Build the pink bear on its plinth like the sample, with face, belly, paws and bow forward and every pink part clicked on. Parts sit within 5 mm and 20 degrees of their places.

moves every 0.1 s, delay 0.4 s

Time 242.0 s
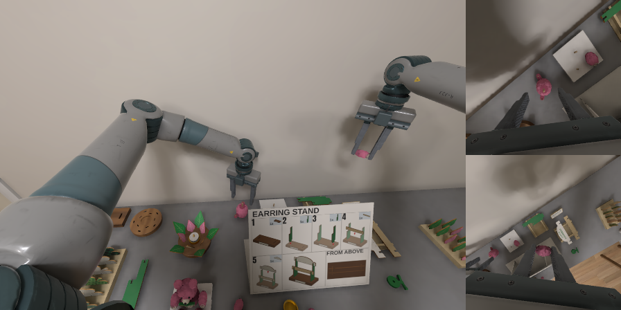C537 R611595371500600500580500440038e622535286 L510663378500600500589500455076e436556359

L500500499
hold
hold
hold
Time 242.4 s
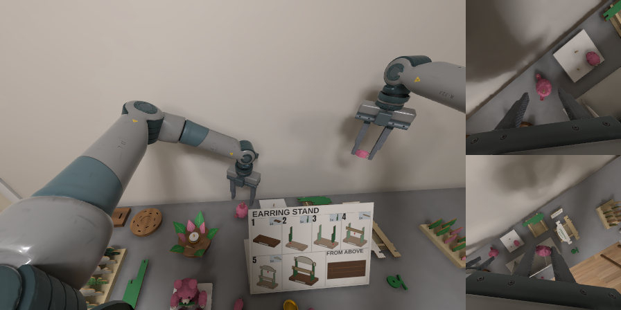C537 R611595371500600500580500440038e622535286 L511664378500600500589500455076e436558360

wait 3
L501509498e508504501
Re496504504 L501520497500499500500e510512501
L500531497
L500537498
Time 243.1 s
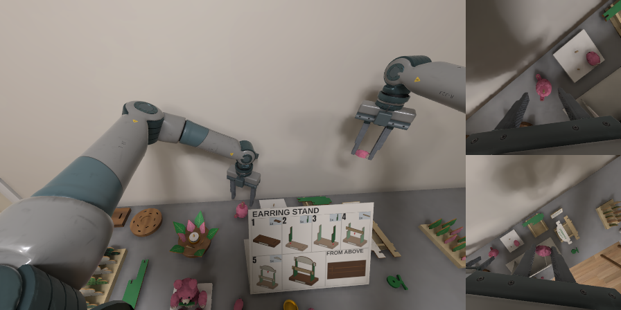C537 R611595371500600500580500440038e622535286 L511664378500600500589500455076e436558360

L499537498
L500532498
L500525499
L500518499
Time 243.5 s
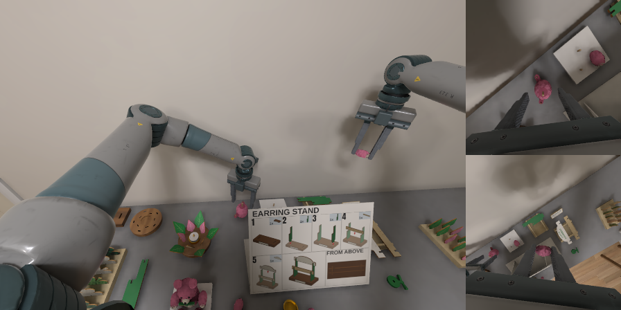C537 R611595371500600500580500440038e622535286 L511669378500600500589500455076e438560360

L499511499
hold
hold
L500499499500500500460
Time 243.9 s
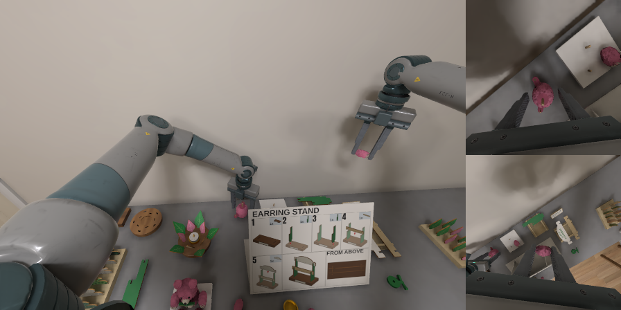C537 R611595371500600500580500440038e622535286 L511682377500600500590500455076e441568359

L500499499500500500460
L500499499500500500460
L500499498500500500460
L500499498500500500490
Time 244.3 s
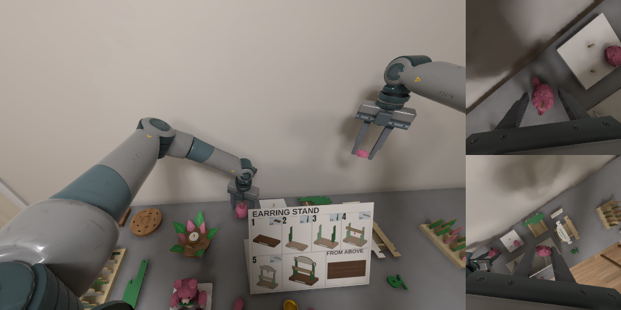C537 R611595371500600500580500440038e622535286 L511684377500600500590500455076e441570359

L500499499500500500490
L500499499500500500490
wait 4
L500488499
L500474499
L500454499e494471502
L500440499500499500500
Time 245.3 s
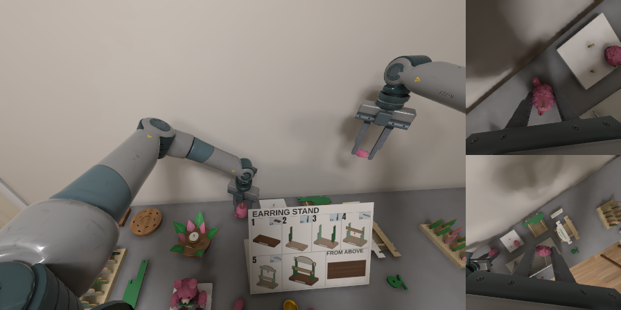C537 R611595371500600500580500440038e622535286 L511684377500600500590500456052e441570359

L505431500500491500500
L513431501500480500500
L523449503500465500500
L530471505500453500500e530486501
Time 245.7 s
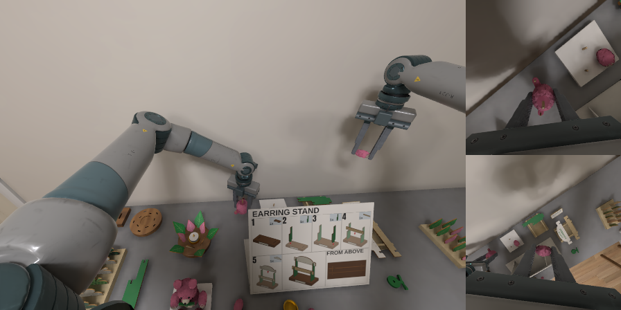C537 R611595371500600500580500440038e622535286 L511674377500600500590500455052e440565359

L535488507500446500500
L538496508500443500500
L538499507500442500500
L538499507500442500500
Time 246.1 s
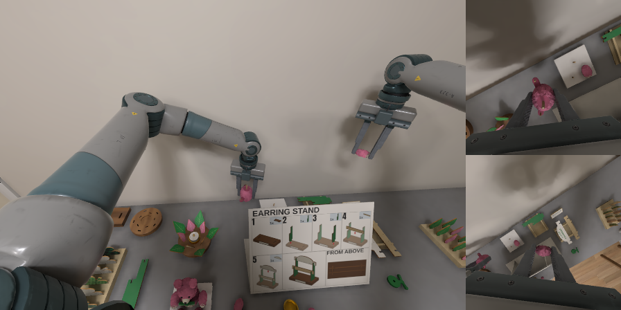C537 R611594371500600500580500440038e622535287 L516654379500600500598500481052e439552360

L537498507501442499500e542503496
L537498507501442499500
L536498507501444499500
L535500506501446500500
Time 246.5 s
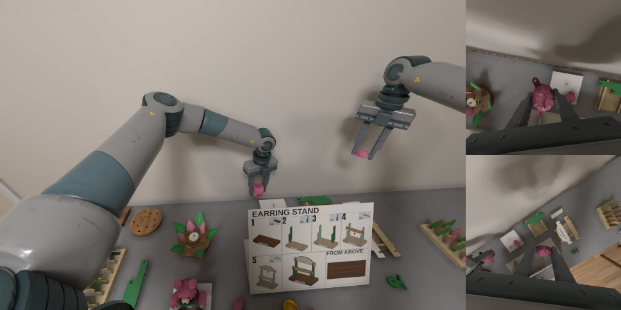C537 R611595371500600500580500440038e622535286 L528653381499600499589501546052e451552360

L531508505501452500500
L525518505501460500500
L517530503501472499500
L510537501501483499500
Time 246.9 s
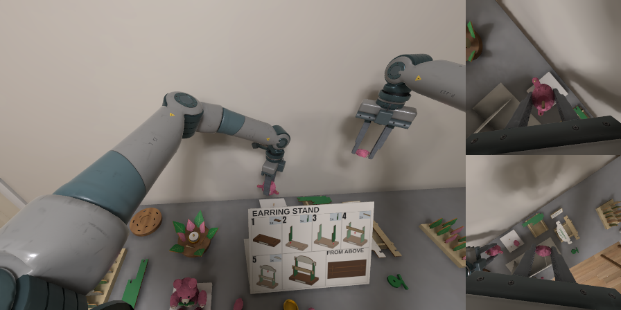C537 R611594371500600500580500440038e622535286 L539652384500600500548500588052e465551358

L504534500
L500526500
L499515500
L499507499
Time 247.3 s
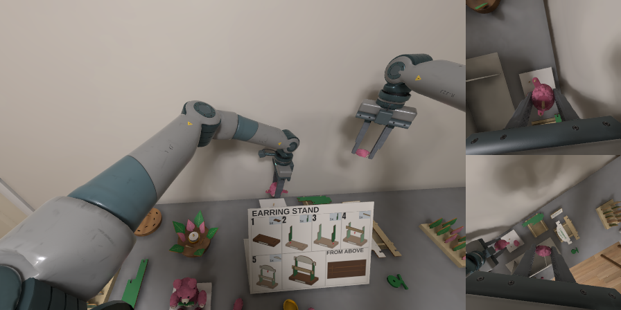C537 R611594371499600500580500440038e622535286 L549659386499600500498500600052e476556356

L499501499500500500500
L499500498
hold
hold
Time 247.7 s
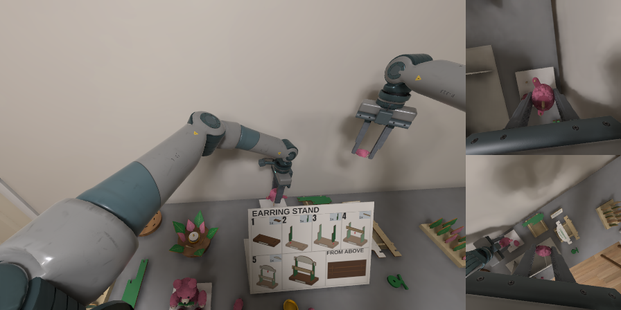C537 R611594371500600500580500440038e622535286 L550668386500600500493500600052e479563355

hold
hold
L498498499
hold
hold
L499499499
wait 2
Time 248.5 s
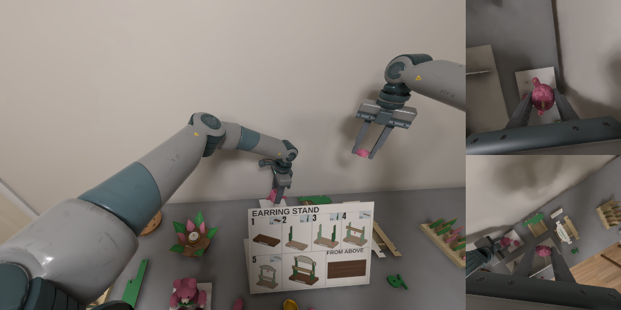C537 R611594371499600500580500440038e622535286 L550668386500600500493500600052e479564355

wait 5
L499506500
L499513500
L499516500
L499513500
L499510499
L499510498
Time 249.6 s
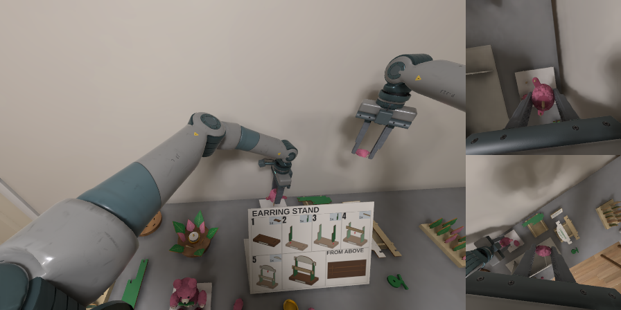C537 R611594371500600500580500440038e622535286 L550669386500600500493500600052e479564355

L499510499
L499509499
L499508499
L499508499
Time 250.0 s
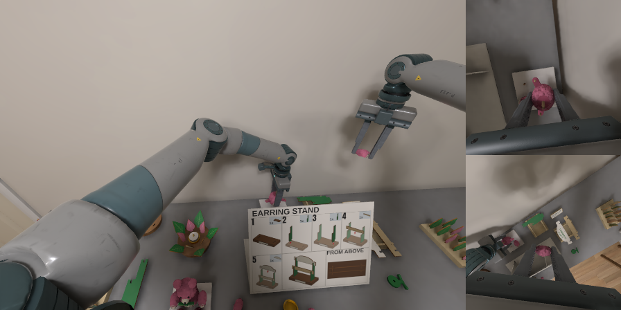C537 R611594371499600500580500440038e622535286 L550674386500600500493500600052e480568354

L499506499
hold
hold
hold
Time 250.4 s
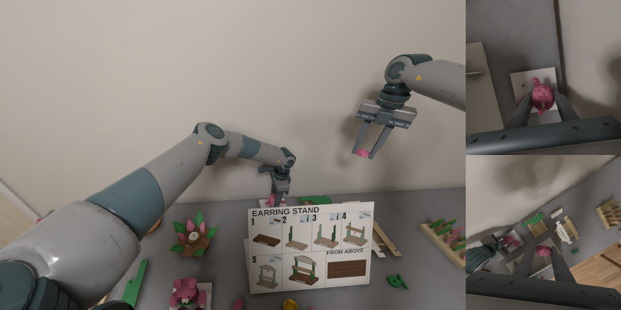C537 R611594371500600500580500440038e622535286 L550677386500600500493500600052e481571353

L499505499
L499510499
L499515499
L499519499
L499520499
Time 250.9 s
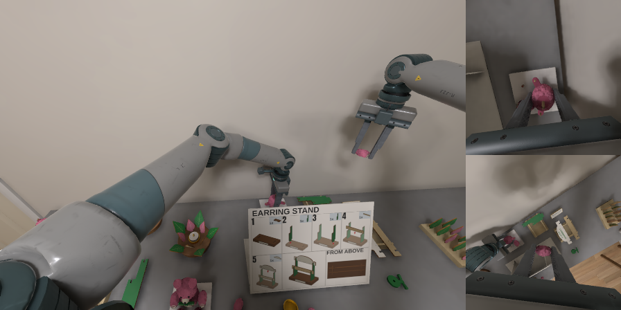C537 R611594371500600500580500440038e622535287 L550679387500600500493500600052e481572353

L499519499
L499513499e504505496
L499507499
L499502499
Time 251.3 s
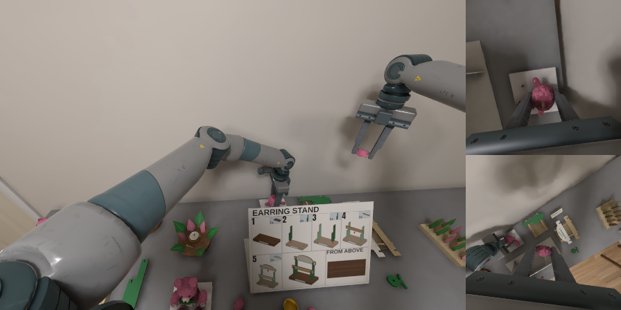C537 R611594372500600500580500440038e622535288 L550680388500600500493500600052e483574354

L499497499
hold
L499496499
hold
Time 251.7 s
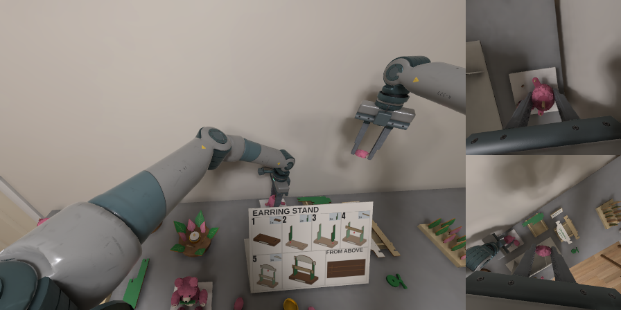C537 R612595372500600500580500440038e622536288 L551681388500600500493500600052e483574354

hold
hold
L499496499500500500511
hold
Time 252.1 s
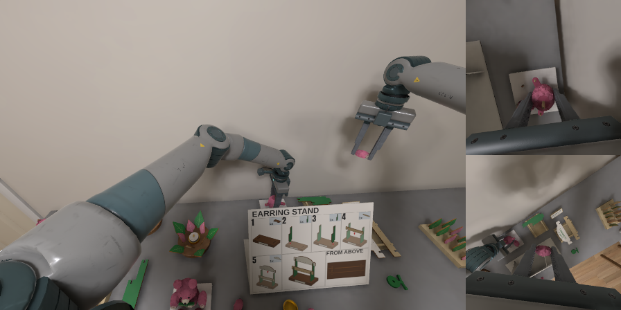C537 R611595371500600500580500440038e622535286 L550680386500600500493500600052e482572353

hold
hold
L499499498
L499490498
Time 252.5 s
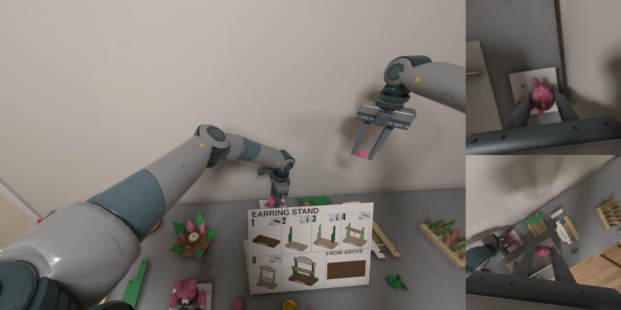C537 R611595371499600500580500440038e622535286 L550680386500600500493500600061e481572353

L499477498
L499458499
L497444499
L488435498
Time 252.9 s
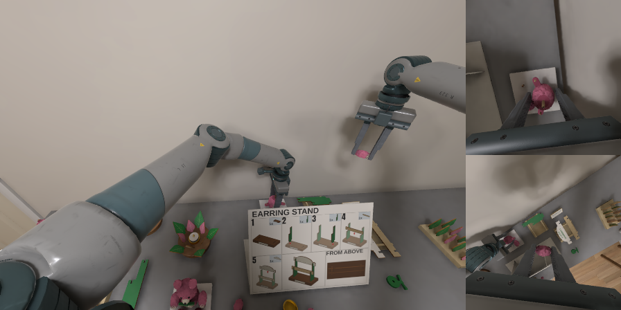C537 R611595371499600500580500440038e622535286 L550680387500600500493500600063e482572353

L476435495
L457446493
L441460490e442464509
L430471489e433469506
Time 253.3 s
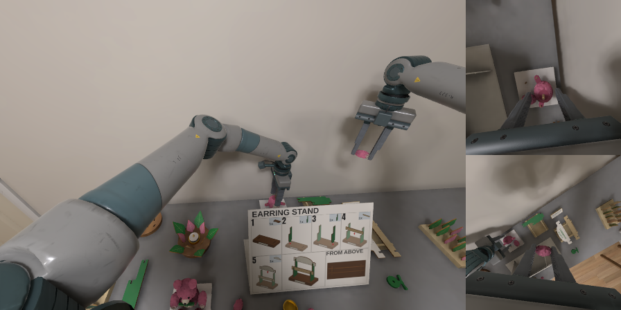C537 R611595371499600500580500440038e622535286 L550668386500600500493500600063e479564355

L426475488e430473502
L425477488e429478498
L425477487e429481494
L425477488e429484490
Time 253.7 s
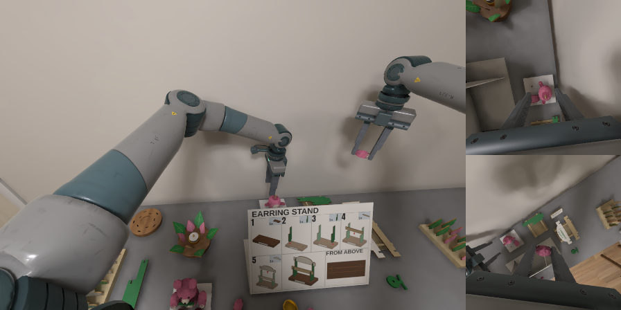C537 R611595371499600500580500440038e622535286 L538650385500600501493499600063e463548358

L425478487e429486486
L424478487e430489482
L425478487e430494478
L427478488e428506475
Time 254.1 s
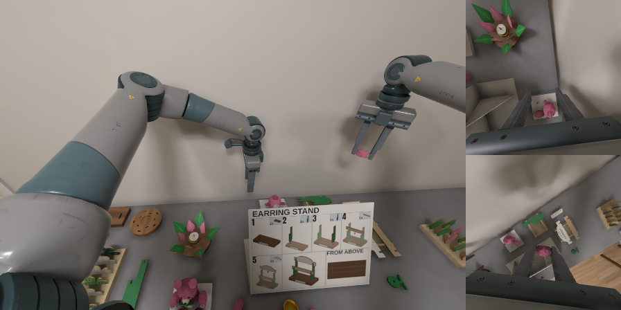C537 R611595371499600500580500440038e622535286 L514641381501600501493499600063e439538358

L430479488
L438482490
L448485491
L462488493
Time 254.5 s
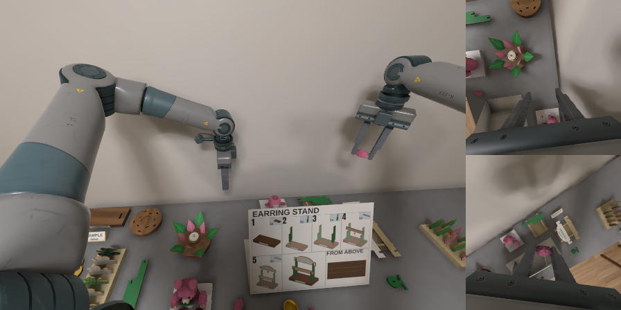C537 R611595371499600500580500440038e622535286 L489633378501600501493499600063e413534352

L474491494
L486494496
hold
hold
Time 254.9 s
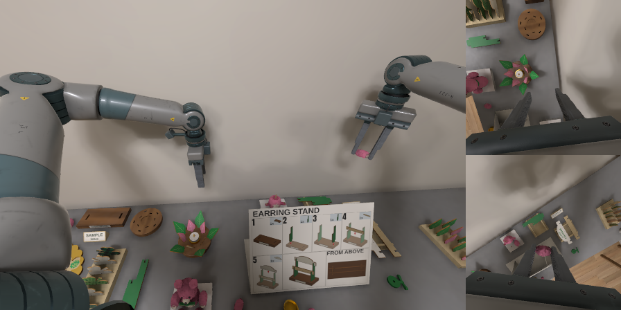C537 R611595371500600500580500440038e623535287 L468627375501600500493500600063e392536342

hold
hold
L500499498
hold
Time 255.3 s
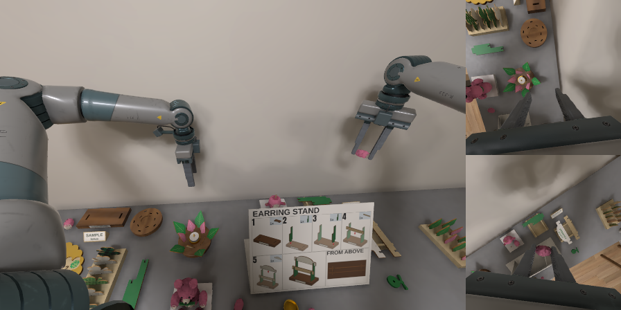C537 R611595371500600500580500440038e623535287 L461625374500600500493500600063e385537338

L501499498
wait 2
B498501505
B494502519
B488504537
B483505550
B480506556
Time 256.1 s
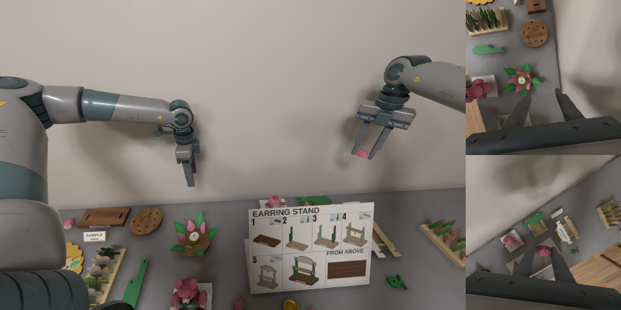C537 R611595371500600500580500440038e623535287 L461625374500600500493500600063e385537338

B481506554
B485505543
B492503525
hold
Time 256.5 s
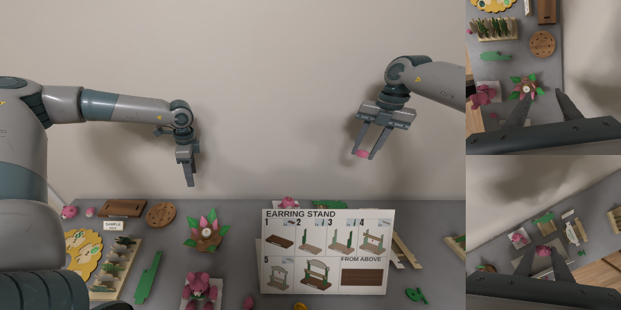C538 R611595371499600500580501440038e622535286 L460625373499600500493500600063e384537337

hold
hold
hold
hold
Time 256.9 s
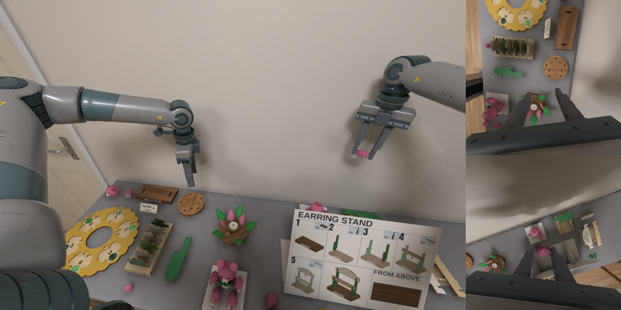C537 R612594372501600500580499440038e625536288 L462625374501600500493500600063e388537339

hold
hold
hold
hold
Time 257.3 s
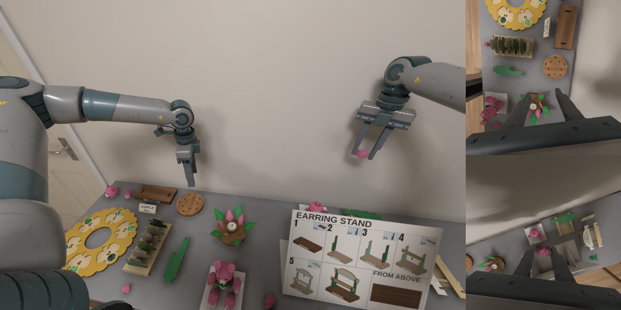C537 R611595371499600499580500440038e621535286 L460625373500600500493500600063e384537338

hold
hold
hold
R496507498500505500500
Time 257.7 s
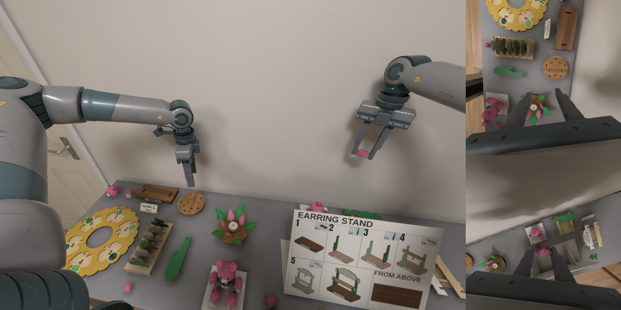C537 R612595371500600500580500440038e623535287 L461625374500600500493500600063e386537339

R492518499500511500500
R485534501500520500500
R479545502500527500500
R474555502500532500500
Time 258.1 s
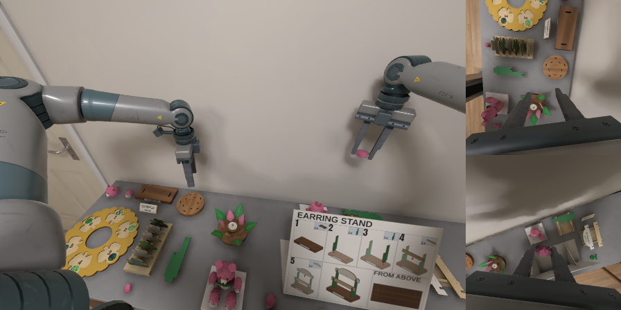C537 R611595371500600500580500440038e623535287 L461625374500600500493500600063e385537338

R471561502501536500500
R469563502501538500500
R469564502501539500500
R469562502501538500500
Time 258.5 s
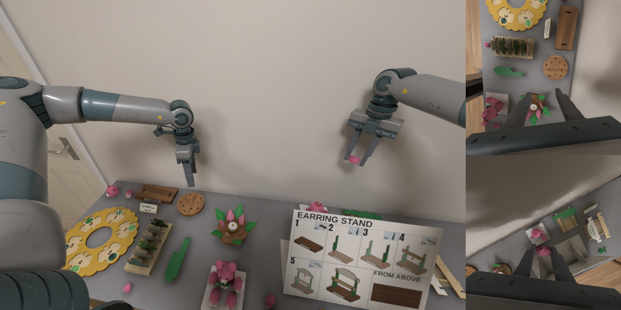C537 R607604372500600499566500425038e622540288 L461625374500600500493500600063e385537339

R471560503501536500500
R476554502501530500500
R481549501501524500500
R488544500501516500500
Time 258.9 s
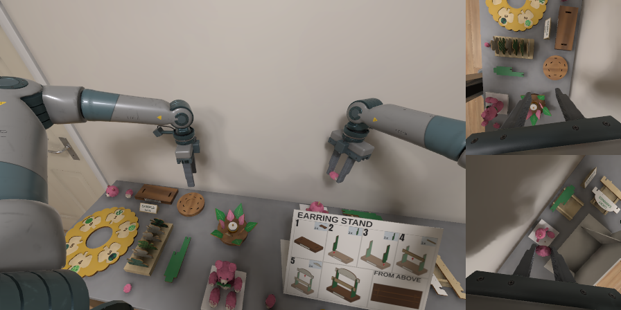C537 R597626373500600500529500404038e620550291 L461625374500600500493500600063e385537338

R493540499500509500500
R498532499
R499522499501502500500
R500513498
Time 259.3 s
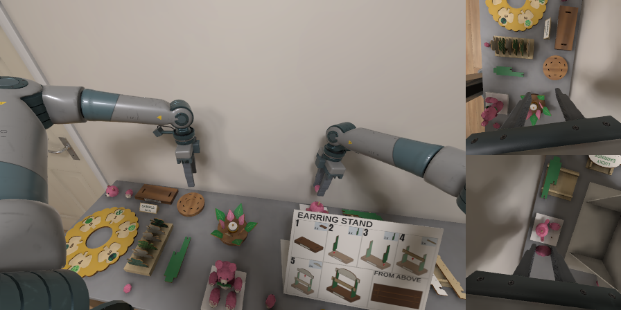C537 R588645375500600500492500400038e615561295 L461625374500600500493500600063e386537338

hold
R501501498
hold
R500499499
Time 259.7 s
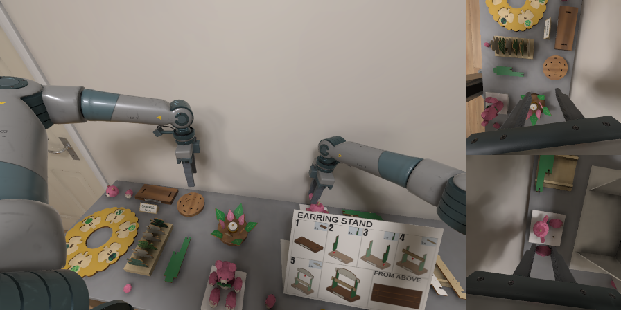C537 R586657375500600500484500401038e612568296 L461625373500600500493500600063e386537338

hold
hold
hold
hold
hold
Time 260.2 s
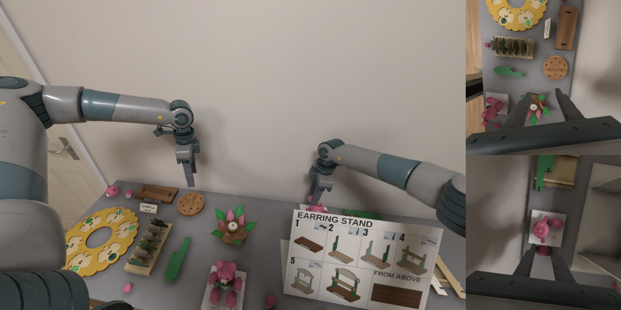C537 R586659375501600501483501401038e613569296 L461625374500600500493500600063e386537338

R502499498
hold
hold
hold
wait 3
